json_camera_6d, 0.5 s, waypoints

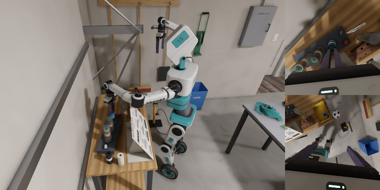R 169 -438 1615, -1 82 57, 45 -51 74, 128. L -258 133 1432, 0 82 57, 44 -51 74, 13. Base. Camera 1105, 1 -82 -57
{"right": {"position": [0.169, -0.438, 1.615], "rotation": [-0.894, -0.261, 0.364, 0.448, -0.509, 0.735], "gripper": 0.128}, "left": {"position": [-0.258, 0.133, 1.432], "rotation": [-0.899, -0.251, 0.359, 0.438, -0.510, 0.740], "gripper": 0.013}, "base": [0.000, 0.000, 0.000]}

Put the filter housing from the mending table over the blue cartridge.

{"right": {"position": [0.169, -0.438, 1.615], "rotation": [-0.894, -0.261, 0.364, 0.448, -0.509, 0.735], "gripper": 0.128}, "left": {"position": [-0.259, 0.128, 1.428], "rotation": [-0.899, -0.253, 0.358, 0.438, -0.510, 0.740], "gripper": 0.033}, "base": [0.000, 0.000, 0.000]}
